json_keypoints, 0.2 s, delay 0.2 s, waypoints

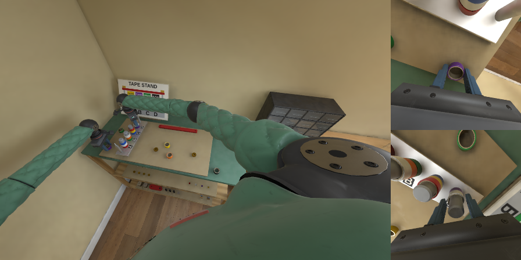R 942 18 893, -1 0 -100, 99 13 -1, 46. L 860 243 849, 0 0 -100, -86 51 0, 37. Base. Camera 135 -35 1618, 56 -32 -77, -50 -87 1
{"right": {"points": [943.0, 18.6, 1013.2, 909.8, 14.0, 893.4, 974.9, 22.7, 893.1]}, "left": {"points": [859.8, 242.9, 968.6, 834.9, 257.2, 848.6, 884.1, 228.2, 848.6]}, "base": [0.0, 0.0, 0.000]}

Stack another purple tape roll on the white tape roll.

{"right": {"points": [925.6, 13.2, 1088.4, 892.8, 8.7, 968.4, 958.0, 17.4, 968.3]}, "left": {"points": [858.6, 230.9, 1002.2, 837.4, 243.3, 882.2, 879.9, 218.8, 882.2]}, "base": [-0.1, -0.4, 0.000]}
